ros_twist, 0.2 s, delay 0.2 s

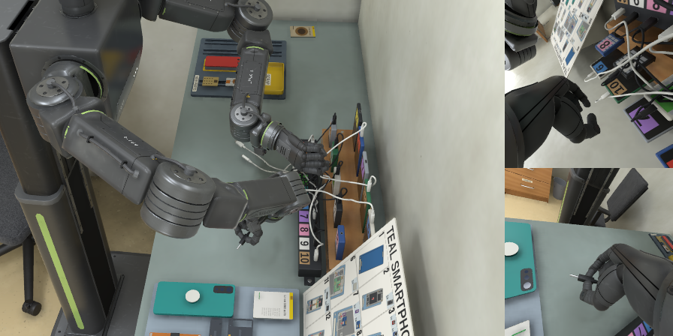R 395 -197 87, -3 -19 -98, -74 67 -11, 0, tips 13 29 91, 16 45 92, 6 38 52, -9 37 46, -19 35 42. L 562 -42 201, 96 23 -14, -23 97 0, 6, tips 14 -26 90, 15 -53 92, 5 -37 62, -9 -34 55, -18 -32 50. Base. Camera 492 -991 1109, -7 70 -71, 99 11 0

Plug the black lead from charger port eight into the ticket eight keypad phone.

right_twist: {linear: {x: 0.042, y: 0.004, z: 0.049}, angular: {x: 0.32, y: -0.56, z: -0.27}}
right_gripper: {position: 0.000}
right_thumb: {thumb_x: 0.000, thumb_y: 0.000, thumb_z: 0.000}
right_index: {index_x: 0.000, index_y: 0.000, index_z: 0.000}
right_middle: {middle_x: 0.000, middle_y: 0.000, middle_z: 0.000}
right_ring: {ring_x: 0.000, ring_y: 0.000, ring_z: 0.000}
right_little: {little_x: 0.000, little_y: 0.000, little_z: 0.000}
left_twist: {linear: {x: 0.006, y: -0.009, z: -0.006}, angular: {x: 0.00, y: 0.00, z: 0.00}}
left_gripper: {position: 0.006}
left_thumb: {thumb_x: 0.000, thumb_y: 0.000, thumb_z: 0.000}
left_index: {index_x: 0.000, index_y: 0.000, index_z: 0.000}
left_middle: {middle_x: 0.000, middle_y: 0.000, middle_z: 0.000}
left_ring: {ring_x: 0.000, ring_y: 0.000, ring_z: 0.000}
left_little: {little_x: 0.000, little_y: 0.000, little_z: 0.000}
cmd_vel: {linear: {x: 0.000, y: 0.000}, angular: {z: 0.00}}
